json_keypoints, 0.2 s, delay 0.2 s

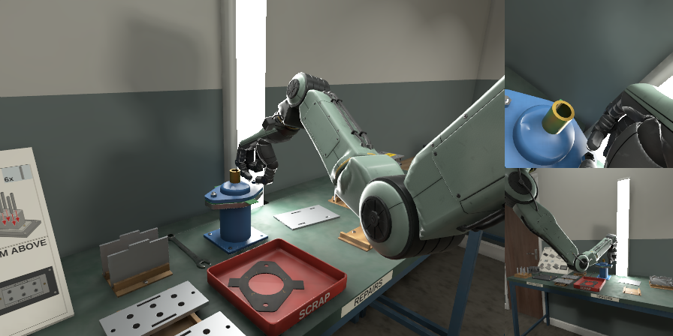R 777 45 131, 4 4 -100, 92 40 5, 5, tips 22 39 128, 24 73 131, 8 53 89, -13 48 79. Base. Camera 54 292 396, 91 -30 -28, -32 -95 0
{"arm": {"points": [773.0, 40.0, 250.5, 765.9, 39.7, 130.1, 788.5, 49.5, 131.3], "thumb": [22.2, 39.3, 128.3], "index": [24.1, 73.4, 130.8], "middle": [8.2, 52.6, 89.2], "ring": [-13.2, 48.3, 78.8]}, "base": [0.0, 0.0, 0.000]}

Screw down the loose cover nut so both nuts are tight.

{"arm": {"points": [772.7, 30.5, 249.5, 770.7, 30.3, 128.9, 793.4, 39.3, 131.0], "thumb": [22.3, 39.3, 128.3], "index": [23.7, 73.1, 130.7], "middle": [8.2, 52.6, 88.9], "ring": [-13.2, 48.4, 79.0]}}
